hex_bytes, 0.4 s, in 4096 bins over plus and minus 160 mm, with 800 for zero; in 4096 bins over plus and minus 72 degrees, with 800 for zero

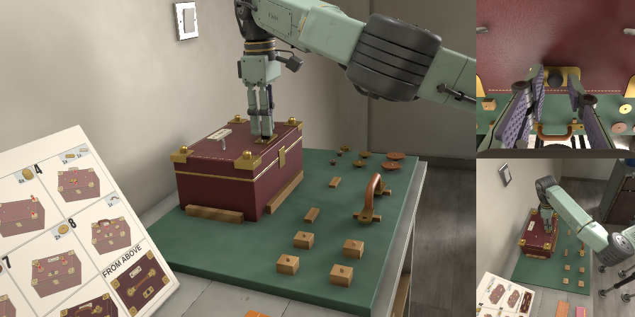R 37 246 886, 0 100 0, 45 0 89, 29. Camera 1223, -3 34 94, 100 8 0

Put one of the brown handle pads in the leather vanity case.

5F99C078580080080088B
